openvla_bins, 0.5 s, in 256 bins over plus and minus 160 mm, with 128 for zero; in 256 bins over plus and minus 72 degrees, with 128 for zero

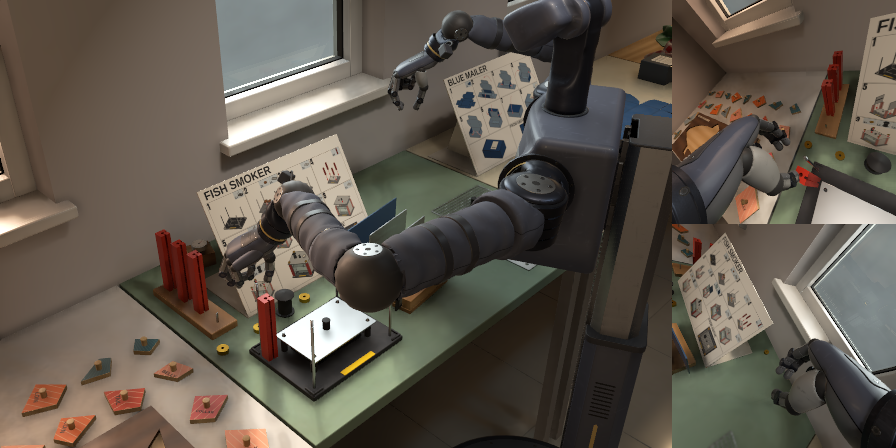R 179 -296 1861, 1 85 53, -98 -9 16, 22, tips 15 28 125, 24 65 125, 6 66 126, -10 40 66, -22 39 60. L -160 104 1446, 8 74 67, 100 -9 -2, 40, tips 15 -20 125, 23 -74 125, 7 -74 125, -10 -40 66, -21 -39 59. Base. Camera 1062, -1 -85 -53

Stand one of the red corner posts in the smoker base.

128 128 128 128 128 128 59 128 128 128 128 128 128 128 128 128 128 128 128 128 128 128 140 136 134 112 86 103 106 128 128 128 128 128 128 128 128 128 128 128 128 128 128 128 128 128 128
